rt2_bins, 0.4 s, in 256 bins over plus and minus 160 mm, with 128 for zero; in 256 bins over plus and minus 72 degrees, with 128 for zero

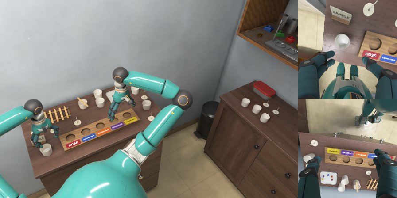R 283 -336 210, 0 0 -100, 0 100 0, 126, tips 0 -75 146, 12 74 147, -12 74 147. L 427 26 121, 0 0 -100, 0 -100 0, 67, tips 0 45 145, 12 -39 147, -12 -39 147. Base. Camera -418 145 1099, 53 -50 -69, -66 -75 4

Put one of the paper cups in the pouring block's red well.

0 128 128 128 128 128 128 0 128 128 128 128 128 128 128 128 128 147 140 98 128 128 128 128 128 127 128 128 123 129 128 123 129 128 128 128
